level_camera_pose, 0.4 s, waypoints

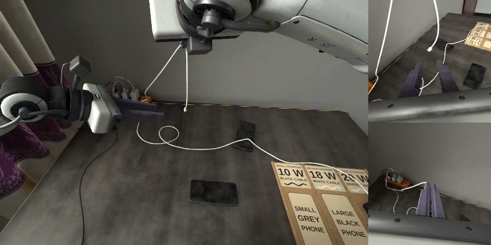R 5 133 398, -10 50 86, 99 -1 12, 1. L -79 303 353, 72 51 47, 55 -1 -84, 36. Base. Head 5 44. Camera 525, 0 69 72, 100 0 0
R501533349490550586599499512001 L480576338572551547555499416036 B500500500 E500500

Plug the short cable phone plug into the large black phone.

R502532351490550586599499512000 L483575336575549544550500414036 E500499
